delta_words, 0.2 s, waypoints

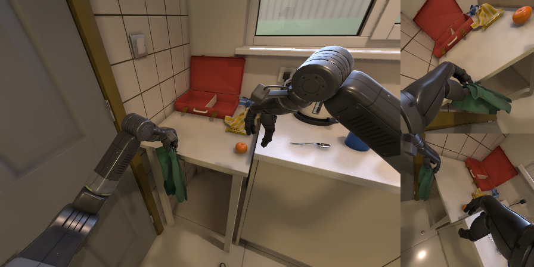R 154 278 377, 0 100 0, -30 0 95, 46, tips 15 17 124, 24 77 125, 6 78 125, -10 40 66, -21 39 60. L -134 442 523, 4 99 10, -38 10 -92, 0, tips 16 -40 123, 24 -56 125, 5 -55 124, -10 -43 56, -22 -42 51. Base. Head 17 29. Camera 1329, -2 57 82, 100 3 0

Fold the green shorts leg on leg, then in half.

R right 0 close 1t500500500i500500500m500500500l500500500 L right 5 down 5 away 11 close 1t501484494i497508496m500507497r500500500l500500500 B500500500
